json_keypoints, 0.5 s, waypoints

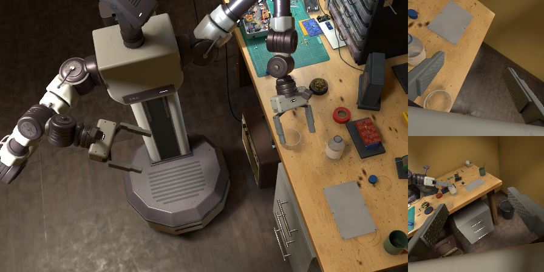R 445 -44 1278, 39 87 -29, 91 -41 -1, 104. L 418 434 1094, 76 3 -65, 22 -95 21, 104. Camera 1129 65 2459, -50 5 -86, 23 97 -8
{"right": {"points": [398.9, -148.7, 1313.3, 388.5, -18.5, 1278.8, 501.8, -68.9, 1277.6]}, "left": {"points": [326.5, 430.0, 1171.7, 431.2, 374.6, 1106.8, 404.0, 492.7, 1080.6]}}

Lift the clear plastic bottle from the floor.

{"right": {"points": [398.7, -148.7, 1313.4, 388.2, -18.5, 1279.0, 501.6, -68.8, 1277.8]}, "left": {"points": [315.6, 465.8, 1116.0, 421.1, 410.1, 1052.8, 396.1, 529.0, 1027.9]}}
